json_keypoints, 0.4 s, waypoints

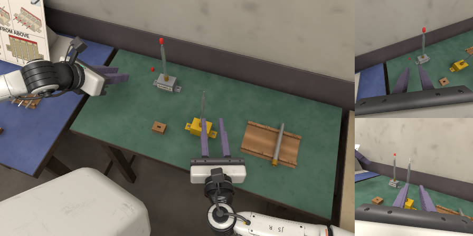R 524 -84 134, 94 31 -15, 31 -95 -2, 36. L 586 215 173, 67 -22 -71, -31 -95 0, 32. Camera 174 -123 797, 45 18 -87, 31 -95 -4
{"right": {"points": [411.1, -120.8, 152.6, 515.1, -57.1, 134.9, 532.4, -110.0, 133.6]}, "left": {"points": [504.8, 241.2, 257.6, 577.6, 190.3, 172.8, 593.6, 239.7, 172.9]}}

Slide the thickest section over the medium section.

{"right": {"points": [443.2, -167.0, 179.8, 534.5, -114.6, 116.0, 546.1, -168.9, 112.1]}, "left": {"points": [504.8, 241.2, 257.7, 577.5, 190.4, 172.9, 593.6, 239.7, 172.9]}}
